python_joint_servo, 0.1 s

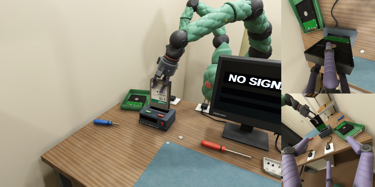R joints 19 9 35 121 108 59 1, 482 -83 189, 63 75 -19, 76 -64 0, 102. L joints 11 39 2 70 -4 53 -115, 688 287 193, 24 -24 -94, -93 21 -29, 39. Torso joints 195. Camera 951 1029 541, -20 -88 -44, -97 23 -1
right.servo_j([0.336, 0.165, 0.612, 2.113, 1.887, 1.026, 0.018])
right.gripper.move(0.102)
left.servo_j([0.186, 0.679, 0.042, 1.228, -0.066, 0.930, -2.013])
left.gripper.move(0.039)
torso.move(0.195)

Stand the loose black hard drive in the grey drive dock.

left.servo_j([0.185, 0.680, 0.041, 1.227, -0.061, 0.937, -2.034])
left.gripper.move(0.029)
